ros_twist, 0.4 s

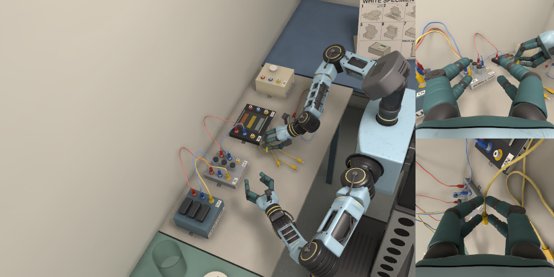R 488 -8 103, 72 23 -66, -53 -43 -73, 1, tips 19 -9 131, 19 8 132, -19 12 130, -19 -12 130. L 446 214 146, 78 -63 0, -63 -78 0, 49, tips 19 33 131, 19 -33 131, -19 -32 131, -19 32 131. Base. Camera -4 1067 1615, 38 -51 -77, -88 -45 -13

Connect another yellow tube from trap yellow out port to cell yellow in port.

right_twist: {linear: {x: -0.025, y: -0.066, z: 0.104}, angular: {x: 0.06, y: -0.57, z: 1.03}}
right_gripper: {position: 0.000}
right_thumb: {thumb_x: 0.000, thumb_y: 0.000, thumb_z: 0.000}
right_index: {index_x: 0.000, index_y: 0.000, index_z: 0.000}
right_middle: {middle_x: 0.000, middle_y: 0.000, middle_z: 0.000}
right_ring: {ring_x: 0.000, ring_y: 0.000, ring_z: 0.000}
left_twist: {linear: {x: -0.027, y: -0.087, z: -0.019}, angular: {x: 0.00, y: 0.00, z: 0.10}}
left_gripper: {position: 0.049}
left_thumb: {thumb_x: 0.000, thumb_y: 0.000, thumb_z: 0.000}
left_index: {index_x: 0.000, index_y: 0.000, index_z: 0.000}
left_middle: {middle_x: 0.000, middle_y: 0.000, middle_z: 0.000}
left_ring: {ring_x: 0.000, ring_y: 0.000, ring_z: 0.000}
cmd_vel: {linear: {x: 0.000, y: 0.000}, angular: {z: 0.000}}
